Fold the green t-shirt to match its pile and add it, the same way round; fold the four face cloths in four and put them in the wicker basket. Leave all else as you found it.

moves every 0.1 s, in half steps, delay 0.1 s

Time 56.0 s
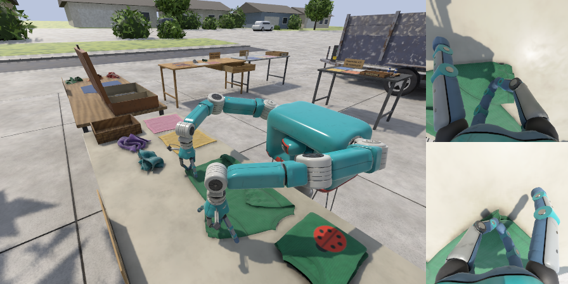C529 R468650456500600500582500557000t500495625i575500622m500506624r425500622e503586519 L502647369500600500429500430000t500503622i590500614m500495624r413500615e574588371

L499498502t500507500i502500498m500496499r495500497
L497500503t500517501i506500495m500485500r490500493
L495500503t500520500i508500494m500480500r489500492
L496502502t500515500i507500494r491500493
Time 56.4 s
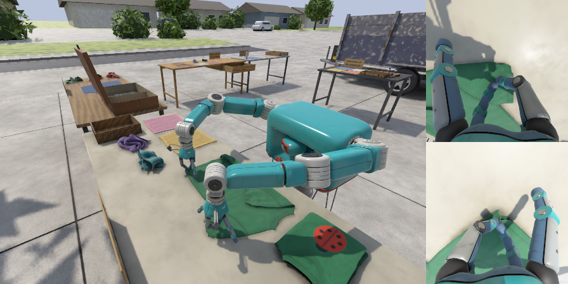C529 R468650456500600500582500557000t500495625i575500622m500506624r425500622e503586519 L501647369500600500429500430006t500510622i589500614m500491623r412500615e573589372

L499504502t500507500m500491500
L500506500
L502506501t500500501
L502506501i502500498
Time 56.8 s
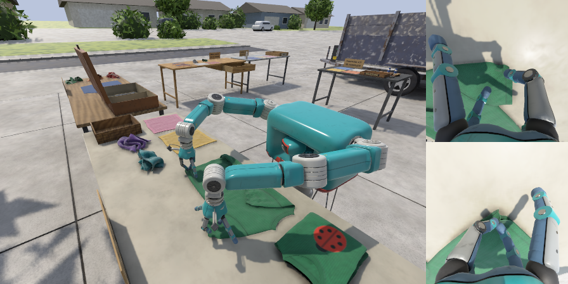C529 R468650456500600500582500557000t500495625i575500622m500506624r425500622e503586519 L500648369500600500429500430036t500525623i593500611m500476624r404500609e572591373

L503506500t500499500i502500498
L503504500i502500498m500501500
Lt500499500i504500496
hold
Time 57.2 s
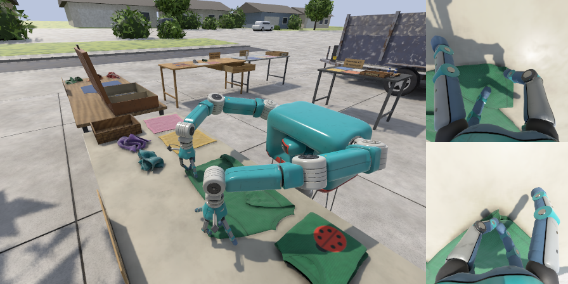C529 R468650456500600500582500557000t500495625i575500622m500506624r425500622e503586519 L500650369500600500429500430035t500524623i592500612m500476624r404500608e573591373

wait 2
L502504501
L502512501
L502516501
L502516501
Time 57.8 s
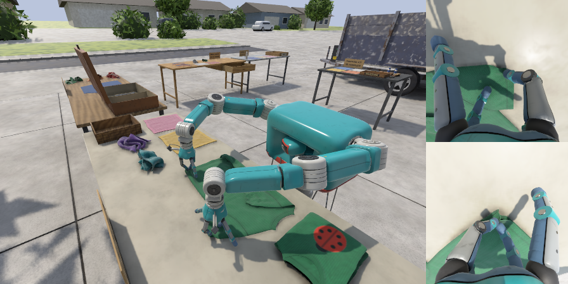C529 R468650456500600500582500557000t500495625i575500622m500506624r425500622e503586519 L500652369500600500429500430034t500524623i592500612m500476623r404500608e572592373

hold
hold
hold
L502502501t500498500m500501500
L505502504t500495500m500505500
